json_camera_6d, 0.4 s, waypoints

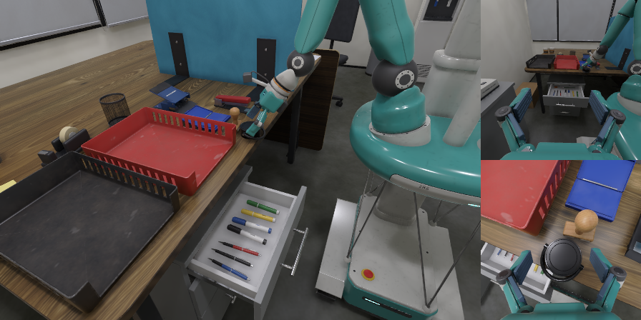R 28 -108 799, -57 64 52, 3 -61 79, 96. L 505 0 306, -92 -14 36, 38 -55 75, 96. Camera 1184, -4 -79 -61
{"right": {"position": [0.028, -0.108, 0.799], "rotation": [-0.824, -0.464, -0.324, 0.031, -0.609, 0.793], "gripper": 0.096}, "left": {"position": [0.505, 0.000, 0.306], "rotation": [-0.092, -0.823, -0.561, 0.377, -0.550, 0.745], "gripper": 0.096}}

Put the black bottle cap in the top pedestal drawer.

{"right": {"position": [0.026, -0.096, 0.809], "rotation": [-0.823, -0.465, -0.325, 0.031, -0.609, 0.793], "gripper": 0.096}, "left": {"position": [0.505, -0.001, 0.306], "rotation": [-0.092, -0.823, -0.560, 0.377, -0.550, 0.745], "gripper": 0.096}}
